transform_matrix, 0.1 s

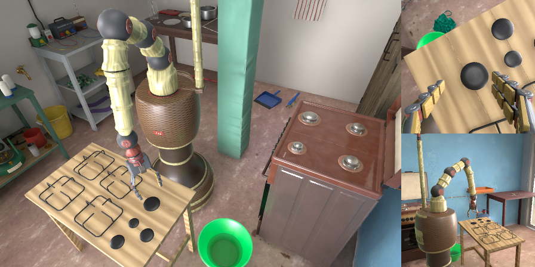R 558 93 737, 13 22 -97, 74 -67 -5, 92. Base. Camera 1149 521 1658, -72 -21 -66, -24 97 -4
matrix: 0.657 0.742 0.133 0.558 0.712 -0.669 0.216 0.093 0.249 -0.047 -0.967 0.737; gripper: 0.092
base: 0.000 0.000 0.000

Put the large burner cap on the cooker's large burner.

matrix: 0.644 0.758 0.100 0.566 0.744 -0.651 0.149 0.093 0.178 -0.022 -0.984 0.728
base: 0.000 0.000 0.001
